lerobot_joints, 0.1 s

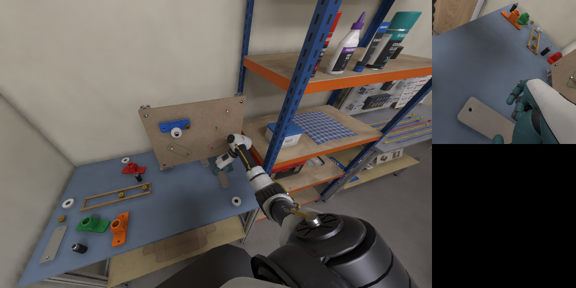R joints 27 26 71 60 -95 -81, 476 -328 865, 0 0 -100, 21 98 0, 35, tips 15 13 110, 15 81 112, 6 44 74, -10 40 66, -22 39 59. Torso joints 434. Base. Head -30 42. Camera 65 -47 1544, 64 -37 -67, -50 -87 0
{"j1.pos": 26.8, "j2.pos": 25.9, "j3.pos": 71.4, "j4.pos": 60.4, "j5.pos": -95.4, "j6.pos": -80.9, "grip.pos": 36, "thumb_x.pos": 15.1, "thumb_y.pos": 12.7, "thumb_z.pos": 110.4, "index_x.pos": 15.2, "index_y.pos": 81.2, "index_z.pos": 111.8, "middle_x.pos": 6.4, "middle_y.pos": 43.6, "middle_z.pos": 74.1, "ring_x.pos": -9.7, "ring_y.pos": 39.9, "ring_z.pos": 65.9, "little_x.pos": -21.7, "little_y.pos": 39.3, "little_z.pos": 59.1, "t1.pos": 434.2, "forward.pos": 0.0, "left.pos": 0.0, "turn_left.pos": 0.0, "pan.pos": -29.9, "tilt.pos": 41.9}

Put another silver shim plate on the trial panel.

{"j1.pos": 27.3, "j2.pos": 24.6, "j3.pos": 66.4, "j4.pos": 58.7, "j5.pos": -92.7, "j6.pos": -84.9, "grip.pos": 36, "thumb_x.pos": 15.0, "thumb_y.pos": 12.8, "thumb_z.pos": 111.0, "index_x.pos": 15.2, "index_y.pos": 81.2, "index_z.pos": 111.4, "middle_x.pos": 6.4, "middle_y.pos": 43.4, "middle_z.pos": 73.7, "ring_x.pos": -9.8, "ring_y.pos": 39.8, "ring_z.pos": 65.9, "little_x.pos": -21.6, "little_y.pos": 39.2, "little_z.pos": 59.1, "t1.pos": 434.2, "forward.pos": 0.0, "left.pos": -0.1, "turn_left.pos": 0.0, "pan.pos": -29.8, "tilt.pos": 41.9}
